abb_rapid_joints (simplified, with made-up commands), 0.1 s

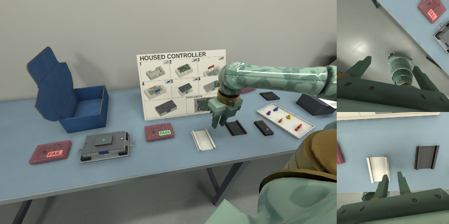R joints 94 97 -93 123 116 -98 74, 342 -456 83, 1 0 -100, -31 -95 0, 25. L joints 126 52 -101 110 146 -115 96, 456 242 243, 0 0 -100, 0 -100 0, 110. Torso joints 275. Base. Head -39 41. Camera 157 -53 497, 58 -47 -66, -63 -78 0
T_ROB_R: MoveAbsJ [93.8,97.4,-92.6,123.2,115.5,-98.3,74.3], v10, fine, tool0;
T_ROB_R: g_MoveTo 24.8;
T_ROB_L: MoveAbsJ [126.3,51.8,-100.9,110.4,146.5,-114.8,95.7], v10, fine, tool0;
T_ROB_L: g_MoveTo 110.0;
Set_torso [274.7];
Set_base [0.0,0.0,0.0];
Set_head [-39.0,41.5];

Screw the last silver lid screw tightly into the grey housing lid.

T_ROB_R: MoveAbsJ [98.1,106.1,-96.5,119.9,116.7,-99.5,52.8], v400, fine, tool0;
T_ROB_L: MoveAbsJ [126.4,51.8,-100.9,110.4,146.6,-114.9,95.8], v10, fine, tool0;
Set_torso [273.8];
Set_head [-38.9,41.5];
